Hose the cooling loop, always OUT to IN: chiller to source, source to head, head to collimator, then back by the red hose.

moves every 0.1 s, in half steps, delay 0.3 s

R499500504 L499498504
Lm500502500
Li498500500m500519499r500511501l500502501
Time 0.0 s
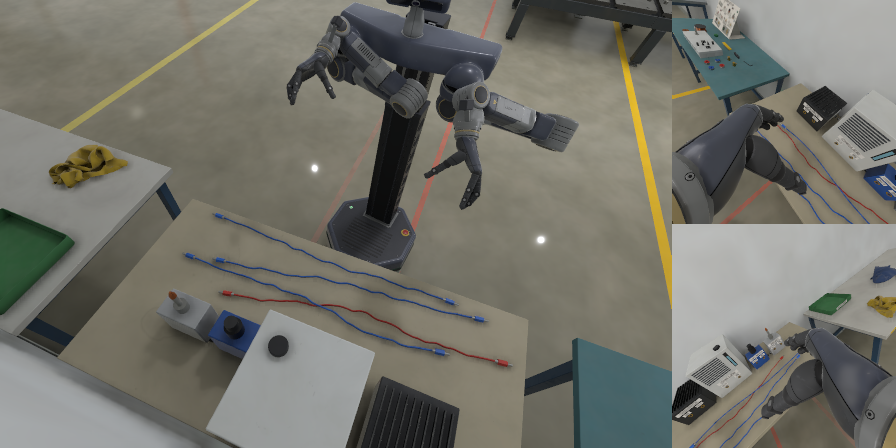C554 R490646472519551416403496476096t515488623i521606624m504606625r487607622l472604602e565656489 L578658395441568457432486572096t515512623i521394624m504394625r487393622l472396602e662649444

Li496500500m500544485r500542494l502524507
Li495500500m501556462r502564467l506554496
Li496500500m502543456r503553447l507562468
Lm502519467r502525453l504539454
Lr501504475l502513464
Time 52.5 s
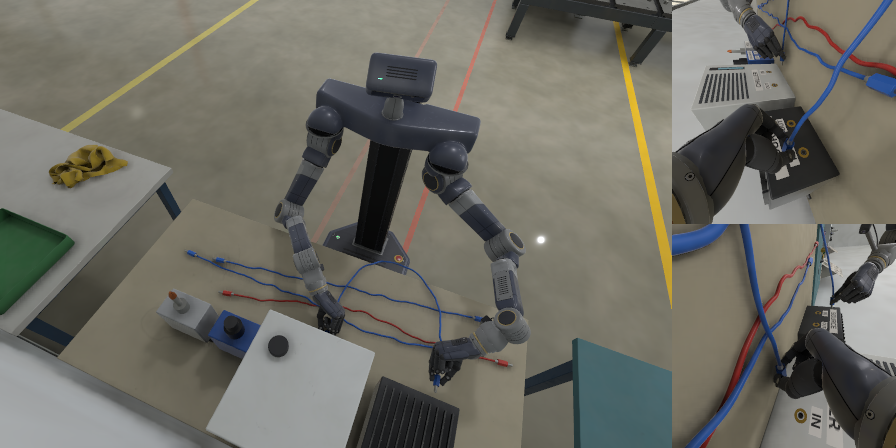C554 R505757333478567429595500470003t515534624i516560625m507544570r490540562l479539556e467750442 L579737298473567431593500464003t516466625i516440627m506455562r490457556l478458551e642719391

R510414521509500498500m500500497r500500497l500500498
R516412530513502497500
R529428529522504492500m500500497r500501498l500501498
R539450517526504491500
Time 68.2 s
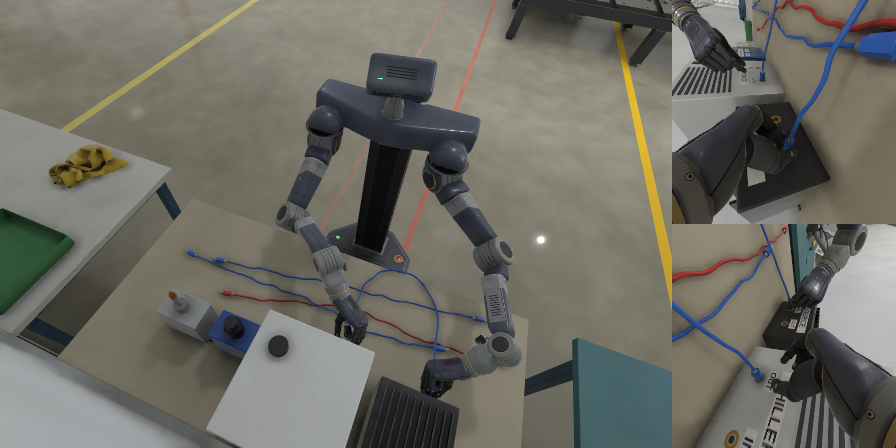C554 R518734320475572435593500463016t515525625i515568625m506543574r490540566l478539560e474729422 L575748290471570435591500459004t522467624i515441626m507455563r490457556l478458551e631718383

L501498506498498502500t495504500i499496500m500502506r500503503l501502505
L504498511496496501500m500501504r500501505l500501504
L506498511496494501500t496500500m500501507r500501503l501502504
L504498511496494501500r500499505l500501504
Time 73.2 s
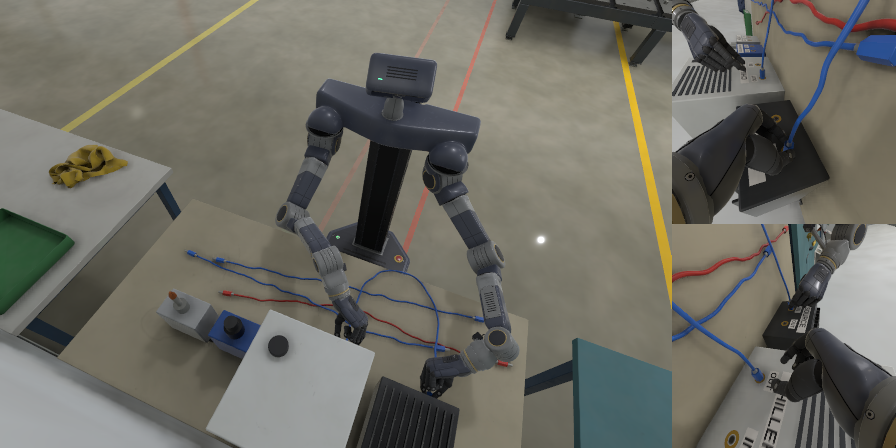C554 R518734320475572435593500463016t515525625i515568625m506543574r490540566l478539560e474729422 L575748291472567431593500463002t516466624i516442625m506455563r490457555l478458551e629728386

R497494514507506497500 Lt500501500i500499500
R491492521509510496500 L497496505t500502500i500498500
R482492527511514494500 Lt500503500i499498500
R470488533512518492500 Lt500503500i499497500
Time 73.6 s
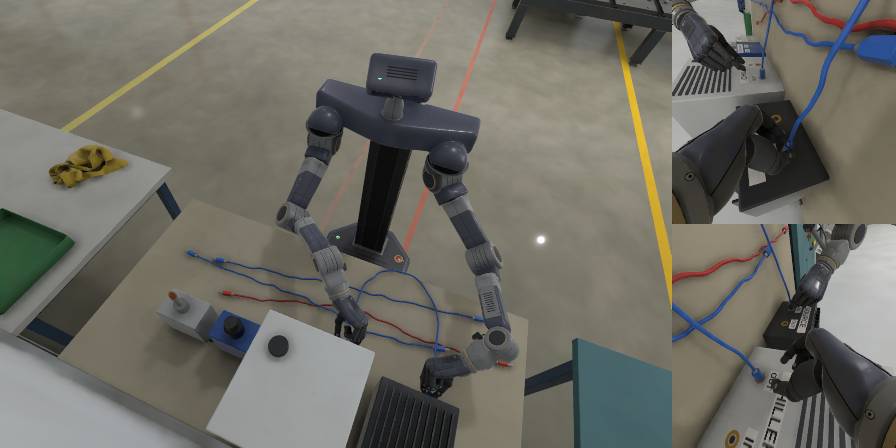C554 R518734321474573437593500462016t515525625i515568625m506543574r490540566l478539560e474728422 L575748290473567431593500463003t516466624i516441625m506455563r490457555l478458551e629728386

R461488539510522492500 Lt499506500i499493500m500501503r500502502l500501502
R456488544510524494500 L501490504500498500500t499506500m500502504r500501504l500501503
R451486545510526494500 L504480509502496498500t499504500i500495500m500503506r500502507l501502506
R450486544507526495500 L506466518504494499500m500500506r500501506l500500504
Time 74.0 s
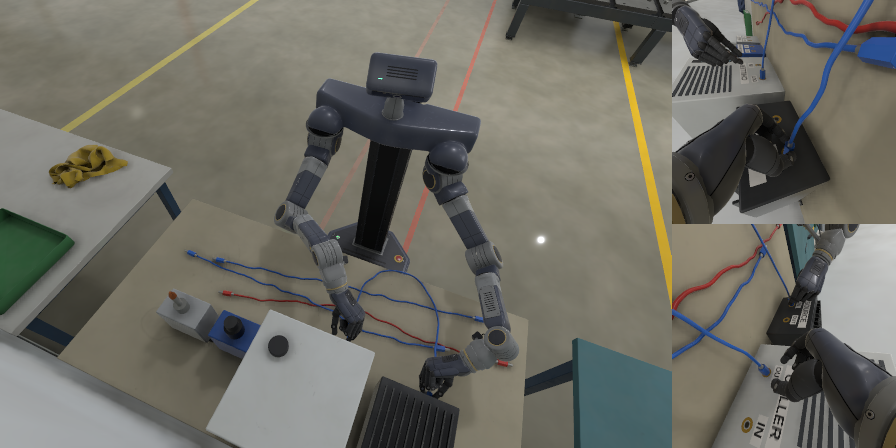C554 R513732327471579446587499452016t515525625i515568625m506543574r490540566l478539560e471729423 L575748291472567431593500463009t516470624i515438625m506455563r490457555l478458551e628728386

R447488546507526495500 L509456526506490499500m500500505r500501503l500500502
R443490547505526495500 L517448536509482498500m500499504r500500502l500500502
R440490549505526497500 L523446544513476499500r500500502
R438492548505526497500e473506523 L525454546515472499500t500499500m500500502r500501503
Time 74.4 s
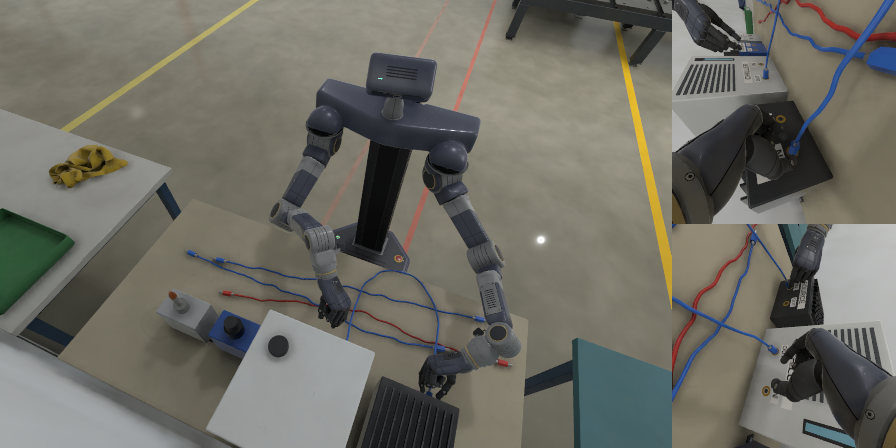C554 R502730337465583457576499435016t515525625i515568625m506543574r490540566l478539560e466732427 L576743293475569432594501467015t515475624i515432625m506457570r490459562l478460556e632727388

R437494546505526497500e473506523 L525464544515470499500m500499502r500500502l500500502
R435498545505526497500e474510525 L526474540514468501500r500500502
R437498548503526497500 L526482538514468501500r500500501l501500501
R437498548503526497500 L528486541514470501500l501501501
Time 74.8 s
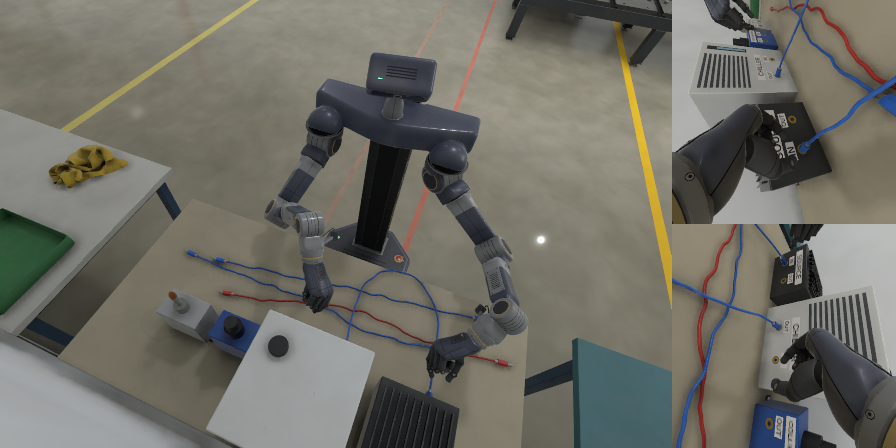C554 R489728348461586467562499421016t515525625i515568625m506543574r490540566l478539560e460734433 L582733302489575435599501485015t515475624i515432625m506457573r490460565l478460558e640726393

R435500545503524497500 L528488541514470501500
R435502545502522498500 L528490541512468501500
R435502545502522498500 L528492541510466500500
R433502545500524498500 L530496541510466502500
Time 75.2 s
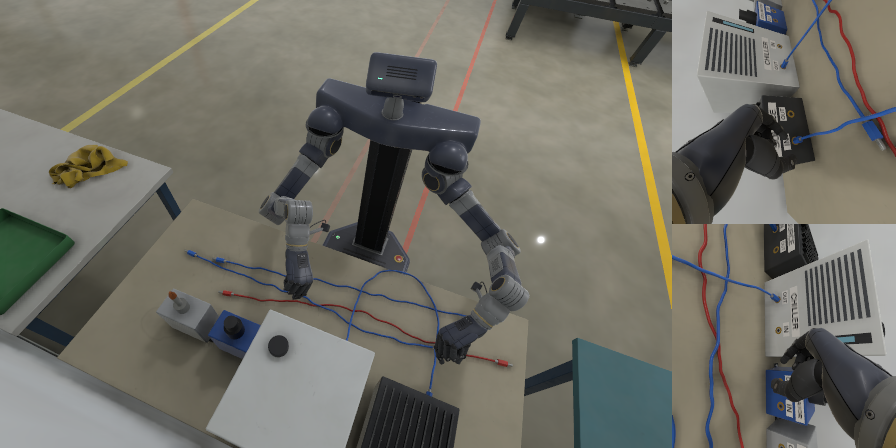C554 R475728358458588477545499411016t515525625i515568625m506543574r490540566l478539560e455737439 L589729311503582442600502510015t515474624i515432625m507456574r490460566l479461559e646726398

R433504545500524498500 L532496542508466502500
R435504543500522498500 L533498544508466502500
R435506543502522498500 L532498544508468502500e519502527
R435508545502522498500 L532500542506468501500e519502527
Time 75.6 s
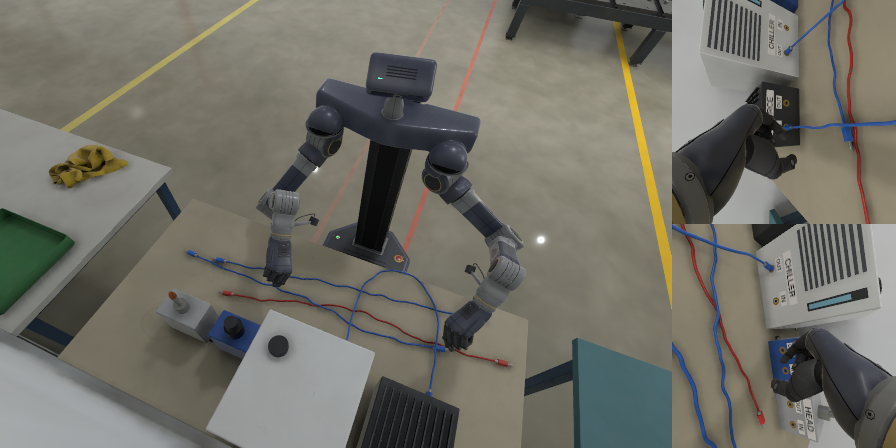C554 R460729368456589486529499404016t515525625i515568625m506543574r490540566l478539560e452741446 L596728320516586451594502535015t515474624i515432625m507456574r490460566l479461560e650727403

R433510543500522498500 L534502542504466501500e518504529
R433512543500522498500 L533504544503466503500
R435514543500522500500 L535504544503466503500
R436520541502522500500e492512537 L534506542502466500500
